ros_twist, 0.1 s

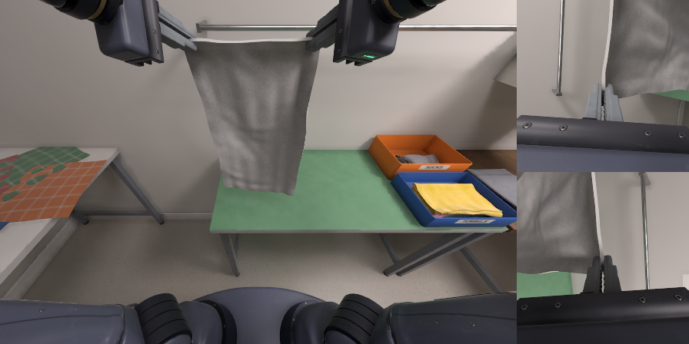R 402 -90 577, 82 34 -47, 50 0 87, 3. L 402 119 576, 82 -34 -47, -50 0 -87, 3. Base. Head 0 45. Camera 52 1 623, 71 0 -71, 0 -100 0

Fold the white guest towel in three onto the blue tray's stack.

right_twist: {linear: {x: 0.000, y: 0.000, z: 0.000}, angular: {x: 0.00, y: 0.00, z: 0.00}}
right_gripper: {position: 0.000}
left_twist: {linear: {x: 0.000, y: 0.000, z: 0.000}, angular: {x: 0.00, y: 0.00, z: 0.00}}
left_gripper: {position: 0.005}
cmd_vel: {linear: {x: 0.000, y: -0.142}, angular: {z: 0.00}}
head: {pan: 0.00, tilt: 0.00}
